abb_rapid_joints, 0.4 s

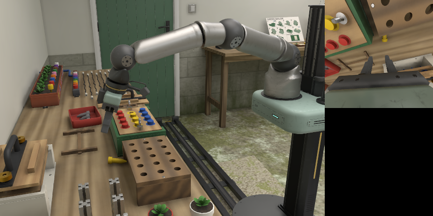R joints -27 66 -33 41 24 61 21, 795 179 118, 30 -8 -95, 23 97 0, 36. Torso joints 502. Camera 849 1090 486, -24 -91 -33, -96 26 -3
MoveAbsJ [-26.6,66.4,-32.6,41.4,23.5,60.8,21.1], vmax, fine, tool0;
g_MoveTo 35.6;
Set_torso [501.6];

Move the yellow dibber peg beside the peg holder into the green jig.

MoveAbsJ [-27.7,68.3,-32.6,36.9,23.0,63.4,24.4], vmax, fine, tool0;
